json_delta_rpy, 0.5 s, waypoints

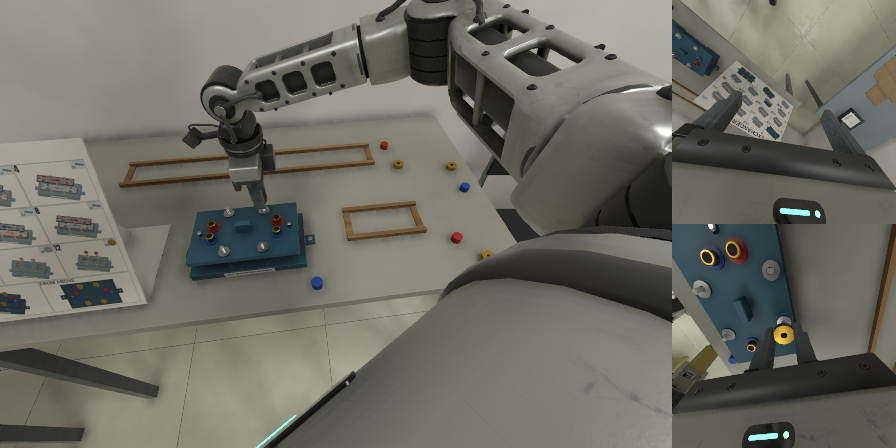R 502 -147 923, 0 0 -100, 88 -48 0, 25. L 411 368 1353, 0 0 -100, 0 100 0, 110. Base. Head -36 52. Camera 101 -44 1329, 50 -36 -79, -59 -81 0

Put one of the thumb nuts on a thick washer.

{"right": {"position": {"x": 0.6, "y": -0.3, "z": -16.0}, "grip": 0.00}, "base": {"forward": -0.2, "left": -0.1, "turn_left": 0.0}}
